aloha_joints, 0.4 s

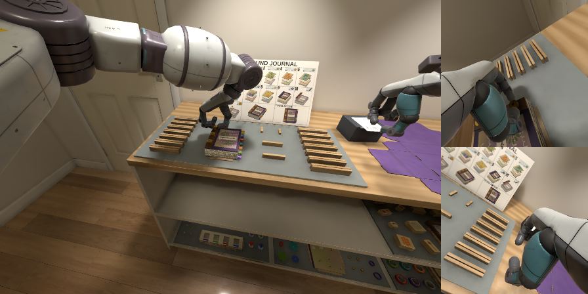R joints 152 70 -102 114 -104 70 -133, 742 -352 172, 0 0 -100, 100 0 0, 16, tips 24 33 133, 26 84 136, 9 54 93. L joints 145 22 -116 82 92 -105 148, 836 146 59, 0 -5 -100, 9 -99 5, 7, tips 24 -37 133, 27 -74 135, 9 -54 92. Torso joints 271. Base. Camera 266 16 412, 78 15 -61, 18 -98 0
[2.532, 0.387, -2.017, 1.424, 1.611, -1.824, 2.586, 0.05, 0.024, -0.037, 0.133, 0.027, -0.074, 0.135, 0.009, -0.054, 0.092, 2.647, 1.216, -1.789, 1.981, -1.817, 1.228, -2.323, 0.13, 0.024, 0.033, 0.133, 0.026, 0.084, 0.136, 0.009, 0.054, 0.093, 0.271, 0.000, 0.000, 0.000]

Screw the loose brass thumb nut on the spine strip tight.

[2.599, 0.566, -2.045, 1.714, 1.276, -1.435, 1.883, 0.00, 0.025, -0.043, 0.130, 0.028, -0.068, 0.132, 0.009, -0.054, 0.085, 2.646, 1.217, -1.789, 1.982, -1.818, 1.228, -2.322, 0.13, 0.024, 0.033, 0.133, 0.026, 0.084, 0.136, 0.009, 0.054, 0.093, 0.271, 0.000, 0.000, 0.000]
